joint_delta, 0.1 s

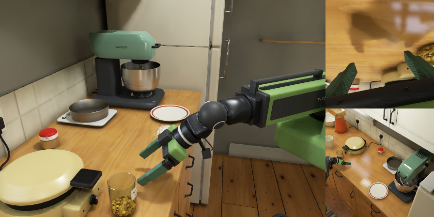R joints -83 8 -30 -52 32, 227 671 961, 46 57 -68, -85 51 -13, 100. Torso joints 635. Camera -338 957 1417, 78 -49 -39, -53 -85 -1

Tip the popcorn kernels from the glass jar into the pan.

R433500478492585500
